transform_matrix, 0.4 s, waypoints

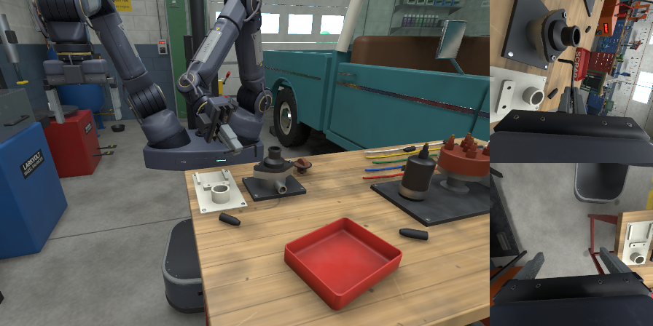R 446 -243 1037, 0 0 -100, -16 99 0, 110. L 512 90 967, 74 45 -50, 43 26 86, 4. Base. Camera 1081 47 1187, -91 10 -41, 11 99 0
right matrix: -0.987 -0.160 -0.003 0.446 -0.160 0.987 -0.002 -0.243 0.003 -0.002 -1.000 1.037; gripper: 0.110
left matrix: -0.520 0.431 0.738 0.512 0.854 0.260 0.450 0.090 0.002 0.864 -0.503 0.967; gripper: 0.004
base: 0.000 0.000 0.000

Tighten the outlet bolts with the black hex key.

left matrix: -0.527 0.406 0.746 0.513 0.850 0.251 0.464 0.093 0.001 0.879 -0.478 0.963; gripper: 0.000
